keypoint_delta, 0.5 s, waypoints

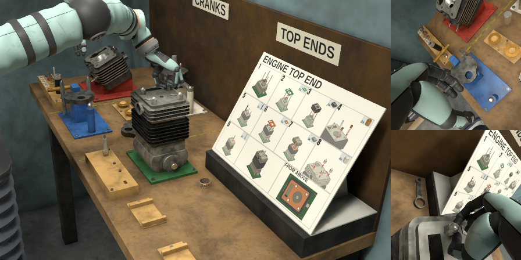R -64 486 1238, 1 100 0, 96 -1 -29, 0, tips 8 31 90, 16 48 91, 6 37 55. L -329 429 1401, 19 91 -38, 42 -42 -81, 32, tips 13 -16 105, 20 -61 105, 5 -62 105. Base. Camera 1477, 1 44 90, 100 -2 0

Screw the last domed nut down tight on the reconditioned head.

R501501507492500474505501527t507490501i498509501m499500508 L500501503503498495499502502t500500500i500500500m500500500 B500500501
